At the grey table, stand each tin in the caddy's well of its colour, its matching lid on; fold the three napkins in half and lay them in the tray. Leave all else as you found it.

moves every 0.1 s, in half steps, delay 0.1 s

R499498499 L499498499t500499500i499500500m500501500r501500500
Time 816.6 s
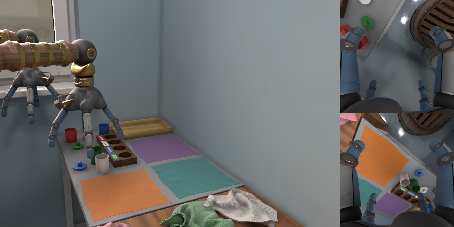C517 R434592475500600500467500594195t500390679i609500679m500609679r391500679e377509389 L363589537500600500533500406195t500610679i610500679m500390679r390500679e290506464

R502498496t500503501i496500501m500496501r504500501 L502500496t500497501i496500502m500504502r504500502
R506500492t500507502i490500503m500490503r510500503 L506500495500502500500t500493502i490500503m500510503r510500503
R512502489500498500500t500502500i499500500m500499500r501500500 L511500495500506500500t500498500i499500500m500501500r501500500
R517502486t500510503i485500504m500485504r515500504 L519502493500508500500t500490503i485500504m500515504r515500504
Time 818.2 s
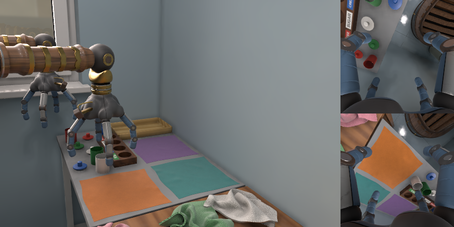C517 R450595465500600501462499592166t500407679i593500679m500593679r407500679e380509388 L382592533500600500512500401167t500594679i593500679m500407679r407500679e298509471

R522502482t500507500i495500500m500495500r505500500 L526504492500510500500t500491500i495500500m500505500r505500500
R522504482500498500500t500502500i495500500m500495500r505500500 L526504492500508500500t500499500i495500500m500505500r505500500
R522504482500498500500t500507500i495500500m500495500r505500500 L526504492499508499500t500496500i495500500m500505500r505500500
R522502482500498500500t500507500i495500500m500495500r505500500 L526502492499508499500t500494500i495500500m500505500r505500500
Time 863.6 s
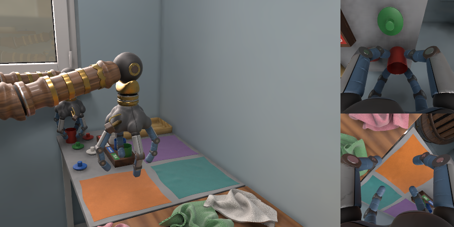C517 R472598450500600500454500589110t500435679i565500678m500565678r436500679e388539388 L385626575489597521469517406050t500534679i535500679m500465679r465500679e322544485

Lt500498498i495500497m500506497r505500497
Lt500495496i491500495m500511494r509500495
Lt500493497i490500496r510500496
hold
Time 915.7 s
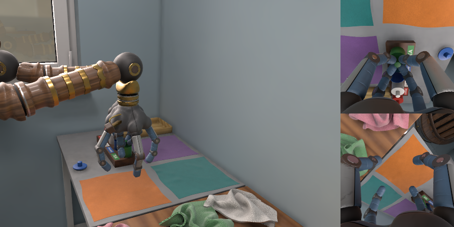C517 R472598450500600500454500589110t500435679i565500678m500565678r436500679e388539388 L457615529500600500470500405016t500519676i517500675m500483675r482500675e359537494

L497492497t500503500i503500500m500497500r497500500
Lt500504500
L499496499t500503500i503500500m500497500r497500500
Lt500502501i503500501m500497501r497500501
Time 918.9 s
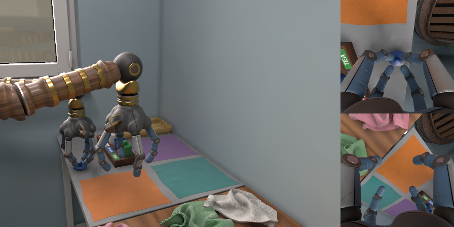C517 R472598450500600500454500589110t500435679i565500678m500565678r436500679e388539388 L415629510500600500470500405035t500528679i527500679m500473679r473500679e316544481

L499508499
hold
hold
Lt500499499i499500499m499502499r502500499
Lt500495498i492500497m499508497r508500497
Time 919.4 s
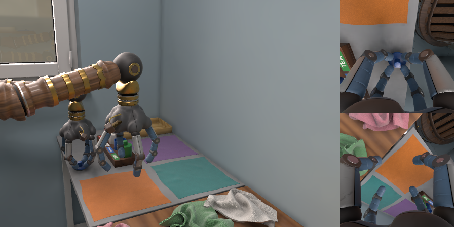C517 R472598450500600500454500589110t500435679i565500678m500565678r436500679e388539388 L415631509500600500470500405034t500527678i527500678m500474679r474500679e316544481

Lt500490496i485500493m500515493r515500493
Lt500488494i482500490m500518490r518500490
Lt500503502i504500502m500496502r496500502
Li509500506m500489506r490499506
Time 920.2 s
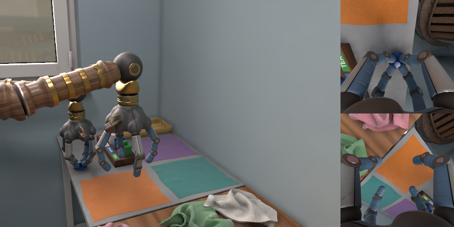C517 R472598450500600500454500589110t500435679i565500678m500565678r436500679e388539388 L415631510500600500470500405015t500519676i517500675m500484674r484500675e316544481

Lt500501501i500499500m500498501r501500500
Lt500496498i492499496m500506497r509500496
Lt500490495i486500492m500514493r515500492
hold
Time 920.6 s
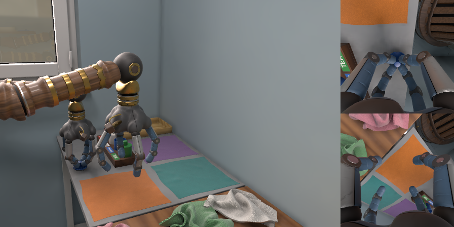C517 R472598450500600500454500589110t500435679i565500678m500565678r436500679e388539388 L415631510500600500470500405013t500518675i517500675m500485674r485500675e316544481

Li487500493
hold
Lt500493496
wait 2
L499488499
L499478499
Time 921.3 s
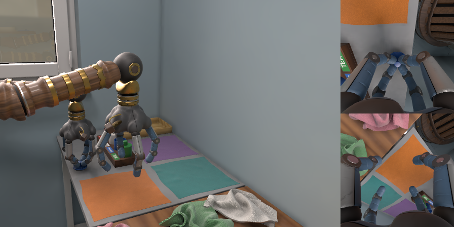C517 R472598450500600500454500589110t500435679i565500678m500565678r436500679e388539388 L415630510500600500470500405012t500518675i516500675m500486674r485500675e316544481

L499468499
L499460501
L505458511
L513460523r513500492
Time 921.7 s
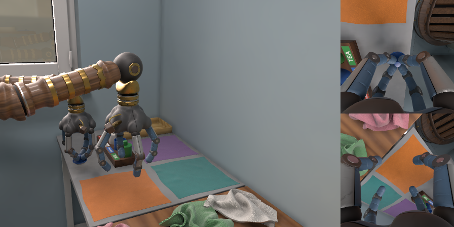C517 R472598450500600500454500589110t500435679i565500678m500565678r436500679e388539388 L416622511500600500470500405012t500518675i516500675m500486674r485500675e316544481

L520462533
L524466538
L526474536
L526480536
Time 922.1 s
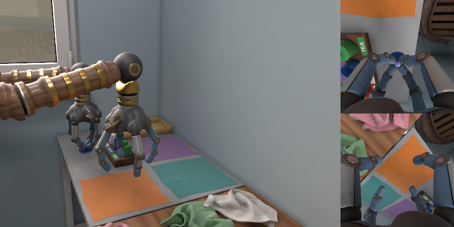C517 R472598450500600500454500589110t500435679i565500678m500565678r436500679e388539388 L420615518500600500470500405012t500518675i516500675m500486674r485500675e321544483

L526482536
L529482536
L531484536
L533486538
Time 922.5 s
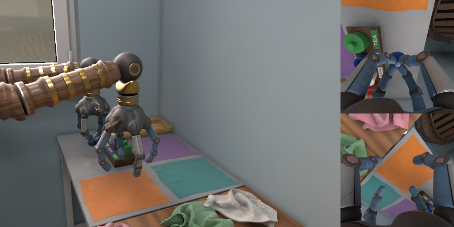C517 R472598450500600500454500589110t500435679i565500678m500565678r436500679e388539388 L428611527500600500470500405012t500518675i516500675m500486674r485500675e332543487

L536486538
L536488538
L536492535
L536494532
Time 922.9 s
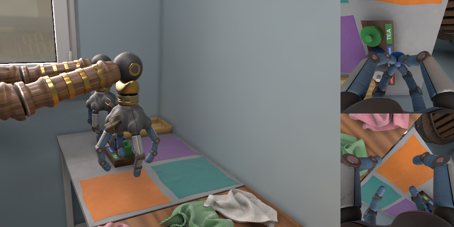C517 R472598450500600500454500589110t500435679i565500678m500565678r436500679e388539388 L435609535500600500470500405012t500518675i516500675m500486674r485500675e340542490

L537496528
L537500525
L536506524
L532512519
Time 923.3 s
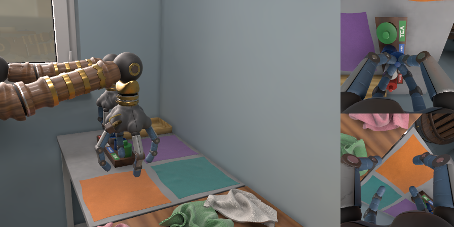C517 R472598450500600500454500589110t500435679i565500678m500565678r436500679e388539388 L445610542499600500470500405012t500518675i516500675m500486674r485500675e352539495

L524510513
L515506508
L507502502
hold
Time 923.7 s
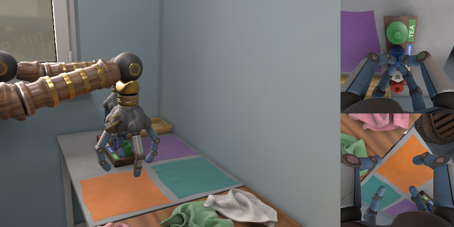C517 R472598450500600500454500589110t500435679i565500678m500565678r436500679e388539388 L449612545499600500470500405012t500518675i516500675m500486674r485500675e356538497

hold
hold
L499500499
L497502500
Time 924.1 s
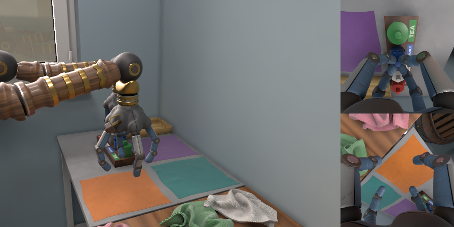C517 R472598450500600500454500589110t500435679i565500678m500565678r436500679e388539388 L449612545500600500470500405012t500518675i516500675m500486674r485500675e356538497

L497502500
hold
L499500499
L499502499
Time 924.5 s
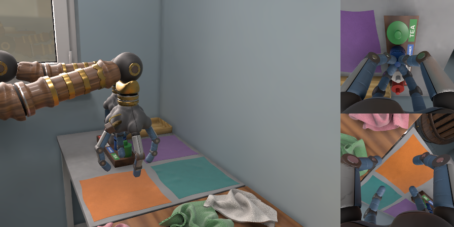C517 R472598450500600500454500589110t500435679i565500678m500565678r436500679e388539388 L449613545500600500470500405012t500518675i516500675m500486674r485500675e356538497

L499502499
L497502497
L497502497
L497504497
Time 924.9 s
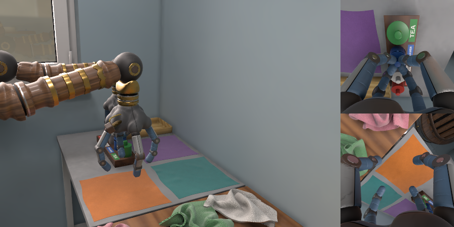C517 R472598450500600500454500589110t500435679i565500678m500565678r436500679e388539388 L449614545500600500470500405012t500518675i516500675m500486674r485500675e356538497

L499506499
L499508499
L499508499
L497510497
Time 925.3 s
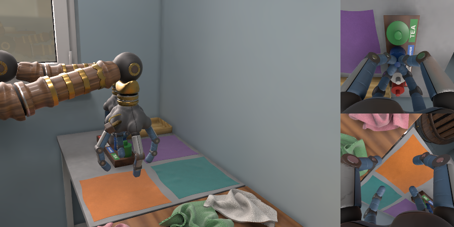C517 R472598450500600500454500589110t500435679i565500678m500565678r436500679e388539388 L449615545500600500470500405012t500517675i516500675m500486674r485500675e356538497

L497510497
L499512499
L499512499
L497512497
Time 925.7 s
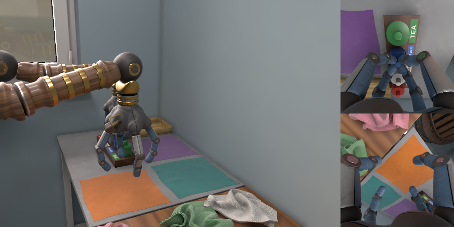C517 R472598450500600500454500589110t500435679i565500678m500565678r436500679e388539388 L449616545500600500470500405012t500517675i516500675m500486674r485500675e356538497

L497514497
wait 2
L496508498
L496500498
L497496497
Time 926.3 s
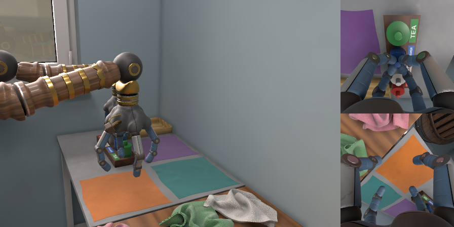C517 R472599450500600500454500589110t500435679i565500678m500565678r436500679e388539388 L449616545500600500470500405012t500517675i516500675m500486674r485500675e356538497

L497492497t500494497i486500492r513500493
L497488497
L499486499
L499488499
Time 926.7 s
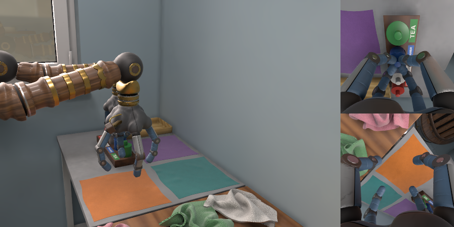C517 R472598450500600500454500589110t500435679i565500678m500565678r436500679e388539388 L449614545500600500470500405012t500518676i516500675m500486674r485501675e356538497

L499492499
hold
hold
L499502499
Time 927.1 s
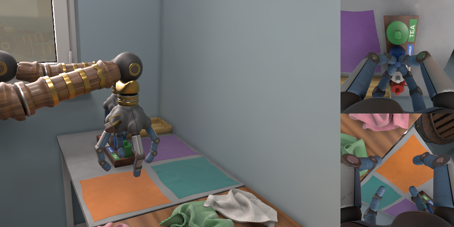C517 R472598450500600500454500589110t500435679i565500678m500565678r436500679e388539388 L449613545500600500470500405012t500518676i516500675m500486674r485501675e356538497

L499506499
L499506499
L499506499
L497506497
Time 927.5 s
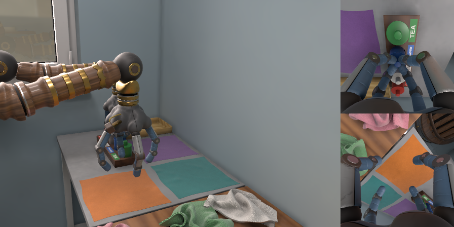C517 R472598450500600500454500589110t500435679i565500678m500565678r436500679e388539388 L449615545500600500470500405012t500518676i516500675m500486674r485501675e356538497

L497504497
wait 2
Lm500509495
hold
L499500499t500497498i493500496m500505497r507500496
L499498499t500501500i499500500m500501500r501500500
L497494497i501500500m500499500r499500500
L497492497t500501500i501500500m500498500r498500500
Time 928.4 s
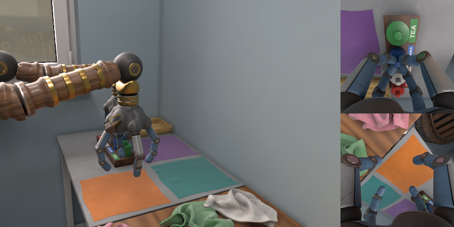C517 R472598450500600500454500589110t500435679i565500678m500565678r436500679e388539388 L449615545500600500470500405014t500519676i517500676m500485675r484501676e356538497

L499492499m500500499r500500499
L499492499t500501500m500499500r500500499
L499492499t500502500i502500500m500498500r498500500
hold
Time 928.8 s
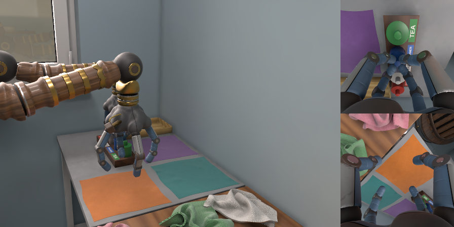C517 R472598450500600500454500589110t500435679i565500678m500565678r436500679e388539388 L449614545500600500470500405017t500520676i518500675m500484675r483501675e356538497

hold
Lt500503501i504500501m500495502r495500502
Lt500504502i506500502m500493503r493500502
R499500499500502500500t500501500i499500500m500499500r501500500 L499490499t500505502i506500502m500492503r493500502
R499502499500504500500 L499476499i504500502m500494502r495500502
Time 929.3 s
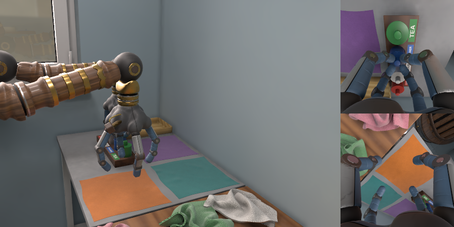C517 R472598450500600500454500589110t500435679i565500678m500565678r436500679e388539388 L449614545500600500470500405028t500525677i524500677m500477677r476501677e356538497

R499504499500508500500t500502500i497500500m500497500r503500500 L497468497500502500500t500503501i503500502m500496502
R499506499500512500500t500509498i488500498m500488498r512500498 L497470494500508500500
R500510500500514500500t500504500i496500500m500496500r503500500 L496476484500516500500t500502501i502500501m500498501r498499501
R499510501501516499500t500509499i489500499m500489499r512500498 L494484473500522500500i502500500
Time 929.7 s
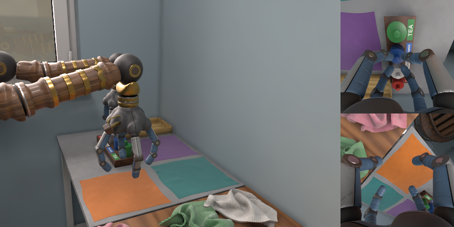C517 R472600450500600500461500592097t500441678i558500678m500558678r442500678e388539388 L449608544500600500466500406036t500528679i527500679m500472679r473500678e355538496

R499510501501516499500t500500501i501500501m500501501r499500501 L491490462500524500500t500502500i503500500m500498500r497500500
R499512499500516500500 L489494453500526500500m500498500r498500500
R499512499500516500500t500499501i502500501m500502501r498500501 L490494452500526500500t500502500i502500500m500498500r498500500
R500510500500516500500t500501500 L494496456500524500500
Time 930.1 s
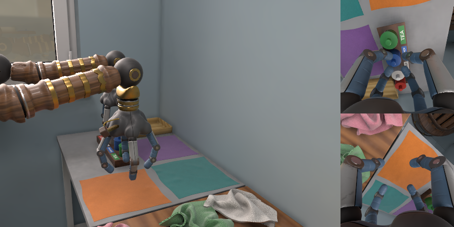C517 R472603450500600500473500596094t500443679i557500678m500557678r443500679e387539389 L447606535501600500448500414040t500530679i530500679m500470679r470500679e350540493

R500510500500516500500 L498498460499526501500t500502500i502500500m500498500r498500500
R500510500500516500500t500507498i490500498m500490498r510500498 L500500465499526501500t500501500
R499512501500516500500t500502500i498500500m500498500r502500500 L497500467500524500500t500501500i502500500m500498500r498500500
R499510501501516499500t500505499i494500499m500494499r506500499 L497500467500526500500t500501500
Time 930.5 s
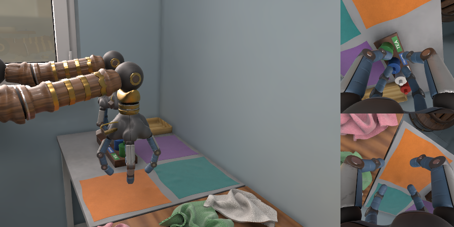C517 R472605451500600500483500599089t500445678i554500678m500554678r446500678e388539389 L447606528500600500434500425043t500532679i532500679m500469679r469500679e349540492

R499510501501516499500t500512497i484500496m500484496r516500496 L498500466500526500500t500502500m500498500r498500500
R500512500500516500500t500502501i498500501m500498501r501500501 L501498466500524500500i501500500r499500500
R500510500500514500500t500505500i493500499m500493499r507500499 L501498466500524500500i502500500m500498500r498500500
R500510500500514500500t500497502i505500502m500505502r494500502 L500500467500526500500t500501500m500499500r499500500
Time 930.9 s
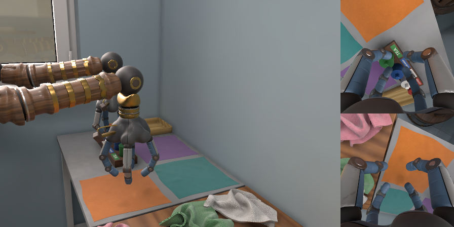C517 R472609451500600500498500600071t500453678i544500677m500544677r456500677e388539389 L447606520500600500419500441047t500534679i533500679m500467679r467500679e346541490

R499512501500516500500t500501500i499500500m500499500r501500500 L499502470500526500500t500501500m500499500r498500500
R499510501500516500500t500506498i491500498m500491498r509500498 L501500469500526500500t500501500i501500500m500499500r499500500
R497510500501516499500t500500501i502500501m500502501r499500501 L501500469500526500500t500502500i501500500m500498500r498500500
R499510499501516499500t500508498i490500497m500490497r510500497 L501502469500524500500i501500500r499500500
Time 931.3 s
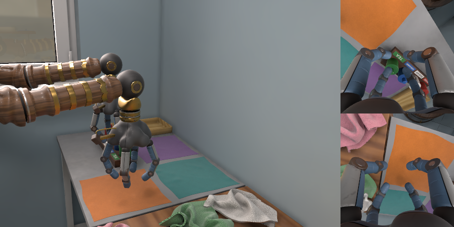C517 R472611452500600500510500600064t500457677i540500677m500540677r459500677e388539390 L447606513500600500409500459050t500535679i535500679m500465679r465500679e345541489

R499512499500516500500t500498502i502500502m500502502r498500502 L502502470500524500500i502500500m500498500r498500500
R501510501500516500500t500502500i498500500m500498500r502500500 L504500469500526500500t500501500r499500500
R499510501500516500500t500508498i489500497m500489497r511500497 L505500470499526499500t500501500i502500500r498500500
R499510501500514500500t500500501i501500501m500501501r499500501 L504502472497524500500t500501500m500499500r499500500
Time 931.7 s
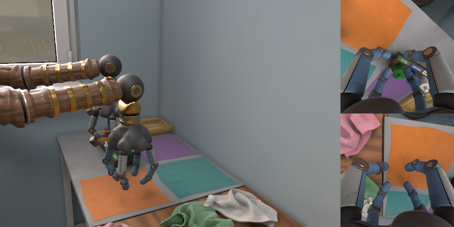C517 R473614452500600500521500598063t500457678i540500678m500540678r460500678e388539390 L448607507500600501403500475053t500536679i536500679m500464679r464500679e345541488

R499508499500512500500t500505498i493500498m500493498r507500498 L504502472499524501500t500501500m500499500r499500500
R499504499500508500500t500498502i506500503m500506503r494500503 L506504472500526500500t500501500i501500500m500499500r499500500
R497502500500504500500t500499501 L506508472500526500500t500501500i501500500m500499500
L505512473500526500500t500501500m500499500r499500500
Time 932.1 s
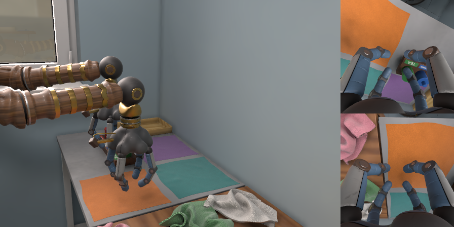C517 R473616452500600500530500595055t500462678i536500677m500536677r464500678e388538391 L450608500500600500400500497055t500538679i538500679m500462679r462500679e346541487

L505516473501524499500t500501500i501500500m500499500r499500500
L506520472500524500500t500501500m500499500
R499498499 L506520475500524500500
L506520478499524499500
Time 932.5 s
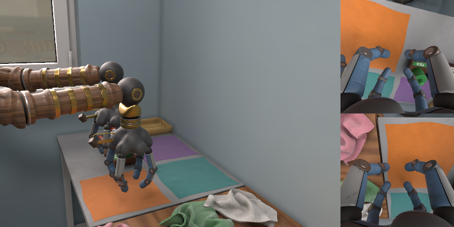C517 R473616452500600500530500595059t500460679i539500679m500539679r461500679e388538391 L452612494499600500401499517058t500539679i539500679m500461679r461500679e348541487

L505518479499520499500t500501500i501500500m500499500r499500500
L503512486500512500500
L500506492500506500500
hold
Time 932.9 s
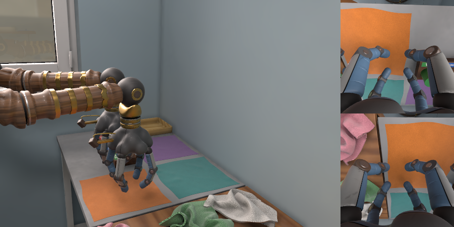C517 R473616452500600500530500595059t500460679i540500679m500539679r461500679e388538391 L453616491499600500404499529059t500540679i539500679m500461679r461500679e349541486

hold
hold
R499498496 L499498499
R497498491 L499498493501502499500 B501501502
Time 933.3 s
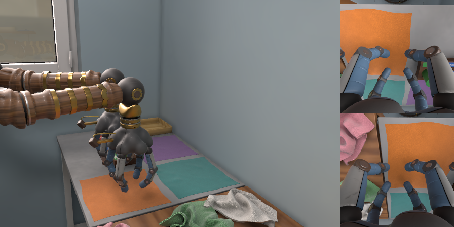C517 R473616452500600500530500595059t500460679i540500679m500539679r461500679e388539391 L453616490499600500405500530060t500540679i539500679m500460679r460500679e349541486

R496500484501502499500 L500498486 B503502504
R495500480500504500500 L499498482500502500500 B504502506
R495500474500504500500 L499498476500504500500 B505503508
R495498469500504500500 L498500469500504500500 B506504510
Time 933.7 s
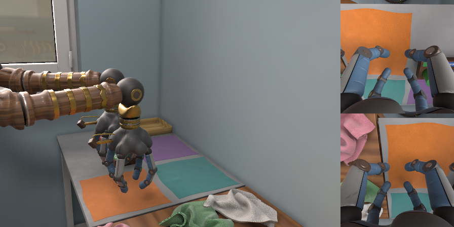C517 R473616452500600501530499595059t500460679i540500679m500540679r461500679e388540391 L453616490500600500405500530060t500540679i539500679m500460679r460500679e349541488

R491498462500504500500 L497500465500504500500 B508504512
R490498457500506500500 L498498460499506499500 B509505514
R489500450500506500500 L499498455499506499500 B510505516
R489500444499506499500 L499498452500506500500 B510506517
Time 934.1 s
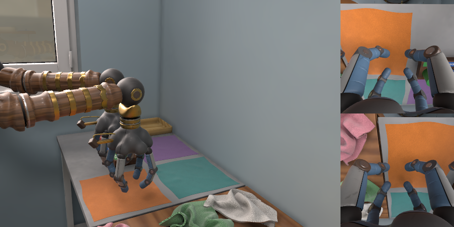C517 R473616452500600501530499595059t500460679i540500679m500540679r461500679e387541391 L453616490500600500405500530060t500540679i539500679m500460679r460500679e348541490

R489498442499508499500 L497498448500508500500 B511507518
R488498440500508500500 L499498443500508500500 B512507519
R485500437499508501500 L497500442499508501500 B513507520
R486500433499508501500 L498500439499508501500 B513508521
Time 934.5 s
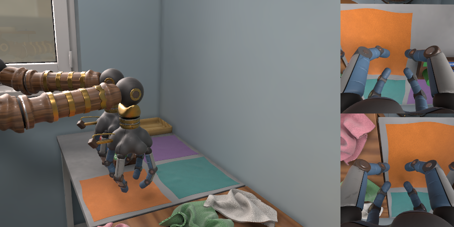C517 R472616452500600500530499595059t500460679i540500679m500540679r461500679e386543392 L453616490500600501405499530060t500540679i539500679m500460679r460500679e349541495

R488500432500508500500 L498498436499510499500 B513508521
R487500430500510500500 L498498436499510499500 B513508522
R485498429500510500500 L496498435500508500500 B514508523
R485498429499508501500 L498498436500508500500 B514508522
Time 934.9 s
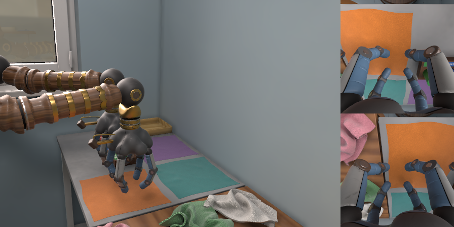C517 R473616452500600501531499595059t500460679i540500679m500540679r461500679e385544393 L453616490500600501405500530060t500540679i539500679m500460679r460500679e349540500

R487500430497508500500 L498500436499510499500 B514508522
R486500433499510499500 L498500436499510499500 B514508522
R485498434500510500500 L496498440499508501500 B513508521
R485498434500508500500 L497498442499508501500 B513508520
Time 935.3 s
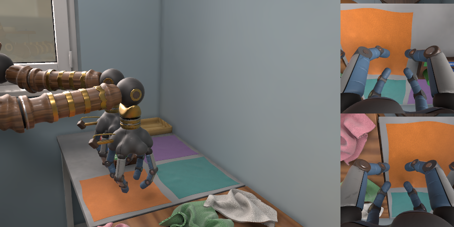C517 R473616452500600501531499595059t500460679i540500679m500540679r461500679e384544395 L453616490500600500405499530060t500540679i539500679m500460679r460500679e350540505

R485498437500506500500 L497498445499508499500 B512507520
R489500442500508500500 L496498446499508499500 B511507519
R490500446499508501500 L497498450500506500500 B511506517
R489498450497506500500 L499498455500506500500 B510506516
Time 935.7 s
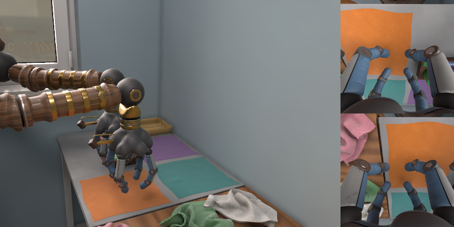C517 R473616451500600501531499595059t500460679i540500679m500540679r461500679e384543397 L453616490500600500405500530060t500540679i539500679m500460679r460500679e351540509

R490498457499506499500 L498500460500506500500 B509505515
R491498462 L497500465499506499500 B508505513
R493498466500504500500 L497498470499504499500 B507504510
R492500471500504500500 L498496474500504500500 B505503509
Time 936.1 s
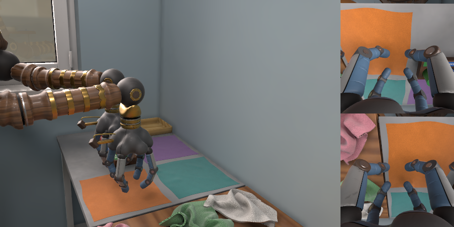C517 R473616452500600500530500595059t500460679i540500679m500540679r461500679e383542398 L453616490500600500405500530060t500540679i539500679m500460679r460500679e351539511

R494500479 L498496480 B504502507
R495498486500502500500 L498498486 B503502505
R496498493 L499500493 B502501503
R497498497
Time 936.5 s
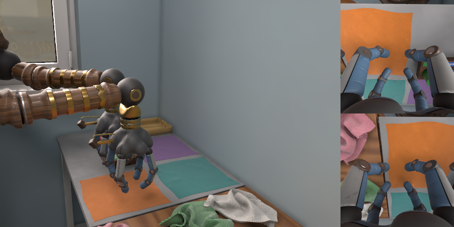C517 R473616452500600501530499595059t500460679i540500679m500540679r461500679e383541399 L453616490500600501405500530060t500540679i539500679m500460679r460500679e352539513

L497498500
hold
hold
hold
R497502500 L497502500
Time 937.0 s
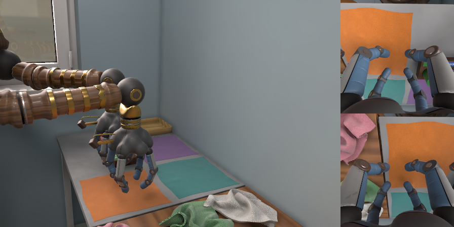C517 R473616452500600500530500595059t500460679i540500679m500540679r461500679e383541400 L453616490500600500405500530060t500540679i539500679m500460679r460500679e352539513

R497508500 L496508501
R497514503 L497514503
R496518504 L497520503
R496522501 L496522501
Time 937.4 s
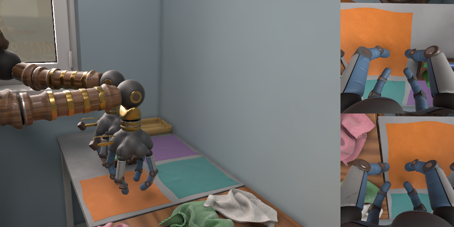C517 R473619452500600500530500595059t500460679i540500679m500540679r461500679e383541400 L453619490500600500404500530060t500540679i539500679m500460679r460500679e352539513

R496522501 L496522501
R496522501 L496522501
R497522503 L496522501
R497522503 L496524501
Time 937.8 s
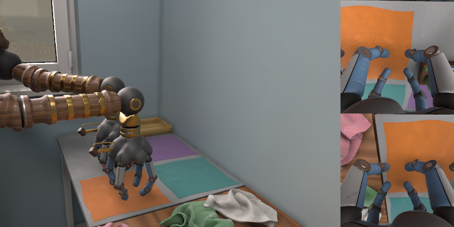C517 R473624452500600500530500595059t500460679i540500679m500540679r461500679e383541400 L453624491500600500404499530060t500540679i539500679m500460679r460500679e352539513

R497524500 L497522500
R497522500 L497522500
R497522500 L497522500
R499520501 L496522501
